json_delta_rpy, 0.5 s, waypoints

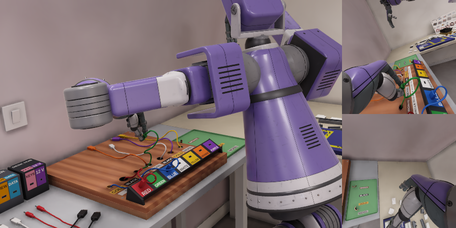R 562 -368 436, -44 18 -88, 83 -29 -48, 96, tips 15 -12 123, 21 106 124, 4 106 125, -13 107 122. L 341 223 193, -4 -28 -96, -58 78 -21, 0, tips 14 -37 124, 19 -57 126, 7 -45 63, -10 -43 56. Base. Camera -771 824 645, 80 -52 -29, -55 -83 -5

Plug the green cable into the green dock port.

{"right": {"position": {"x": -0.2, "y": 0.0, "z": 0.3}, "rotation": {"roll": -0.1, "pitch": -0.1, "yaw": 0.0}, "thumb": {"thumb_x": 0.0, "thumb_y": 0.1, "thumb_z": 0.0}}, "left": {"position": {"x": -96.3, "y": -20.1, "z": -41.9}, "rotation": {"roll": -8.7, "pitch": 8.0, "yaw": 4.8}, "thumb": {"thumb_x": 6.5, "thumb_y": -16.1, "thumb_z": -5.5}, "index": {"index_x": 0.1, "index_y": 17.0, "index_z": -7.0}, "middle": {"middle_x": 0.0, "middle_y": -0.1, "middle_z": 0.0}, "ring": {"ring_x": 0.0, "ring_y": -0.5, "ring_z": 0.0}}}
